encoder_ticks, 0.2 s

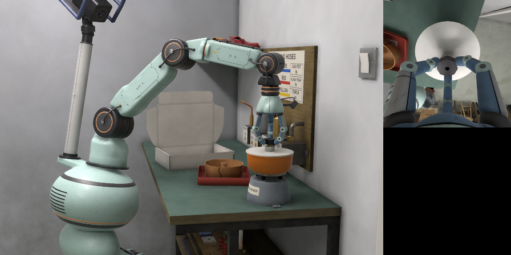R joints 71 36 62 11 79 71, 208 -565 207, 1 0 -100, -80 -60 -1, 32, tips 0 -24 146, 22 12 146, -19 13 145. Torso joints 161. Base. Camera -1019 -1563 477, 66 74 -15, 75 -66 0
2857,2454,2753,2178,2943,2851,32,0,-24,146,22,12,146,-19,13,145,161,0,0,2048

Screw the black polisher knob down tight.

2858,2454,2749,2177,2945,2970,17,0,7,127,-16,-10,117,14,-11,118,161,0,0,2048
